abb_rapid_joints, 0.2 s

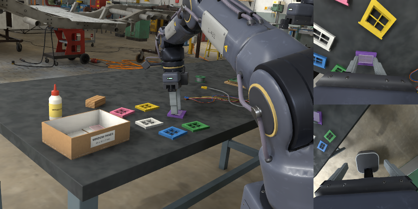R joints -36 34 -2 82 -16 76 40, 445 3 238, 0 0 -100, 0 -100 0, 110. L joints 5 70 -13 35 0 78 62, 658 271 21, -7 -15 -99, 95 -32 -2, 44. Torso joints 534. Camera -308 419 328, 95 -8 -29, -6 -100 8
T_ROB_R: MoveAbsJ [-36.5,33.8,-2.0,82.4,-15.8,76.0,40.1], vmax, fine, tool0;
T_ROB_R: g_MoveTo 110.0;
T_ROB_L: MoveAbsJ [5.1,69.5,-12.7,35.3,0.1,77.6,62.3], vmax, fine, tool0;
T_ROB_L: g_MoveTo 44.4;
Set_torso [534.4];

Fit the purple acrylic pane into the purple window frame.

T_ROB_L: MoveAbsJ [5.2,69.7,-12.6,35.2,0.1,77.7,62.2], vmax, fine, tool0;
T_ROB_L: g_MoveTo 52.4;
